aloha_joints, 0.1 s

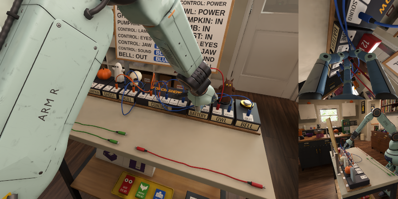R joints 23 24 107 -78 -8 74, 574 -227 86, 63 -18 -75, 73 -18 66, 5, tips 0 -8 143, 10 4 144, -12 4 144. Torso joints 200. Base. Camera -41 -224 491, 77 30 -56, 36 -93 0
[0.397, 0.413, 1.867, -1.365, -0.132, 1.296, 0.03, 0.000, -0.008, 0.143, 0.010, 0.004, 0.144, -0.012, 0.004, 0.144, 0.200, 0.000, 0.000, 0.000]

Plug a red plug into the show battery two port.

[0.390, 0.413, 1.851, -1.622, -0.106, 1.554, 0.01, 0.000, 0.000, 0.138, -0.012, -0.002, 0.130, 0.012, -0.001, 0.130, 0.200, 0.000, 0.000, 0.000]
